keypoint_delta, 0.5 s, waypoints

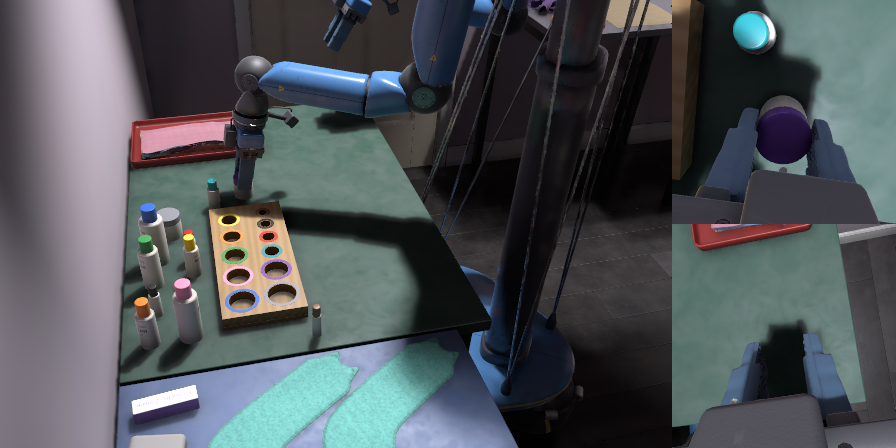R -4 559 1464, -48 87 -11, -23 0 97, 30. L -189 722 1126, -17 98 -5, -24 0 97, 39. Base. Camera 1565, 0 60 80, 100 -1 0

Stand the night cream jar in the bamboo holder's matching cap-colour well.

R500500500 L501481500500500496498500504 B500500500
